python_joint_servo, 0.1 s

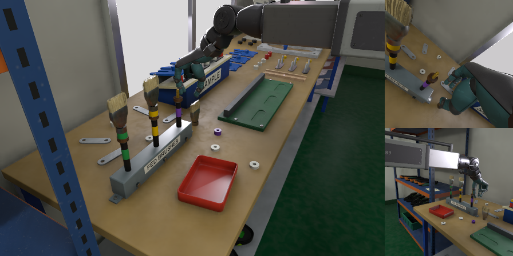R joints 11 85 125 9 -49 -15, 750 -100 149, -1 0 -100, 100 0 -1, 32, tips 15 24 122, 24 71 123, 6 71 123, -8 31 78, -18 32 70. Torso joints 702. Camera 382 533 480, 42 -74 -53, -87 -49 0
arm.servo_j([0.194, 1.485, 0.125, 0.158, -0.863, -0.260])
arm.gripper.move(0.032)
arm.move_thumb(0.015, 0.024, 0.122)
arm.move_index(0.024, 0.071, 0.123)
arm.move_middle(0.006, 0.071, 0.123)
arm.move_ring(-0.008, 0.031, 0.078)
arm.move_little(-0.018, 0.032, 0.070)
torso.move(0.702)

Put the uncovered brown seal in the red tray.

arm.servo_j([0.142, 1.527, 0.123, 0.118, -0.894, -0.187])
arm.move_thumb(0.014, 0.023, 0.122)
arm.move_little(-0.017, 0.032, 0.070)
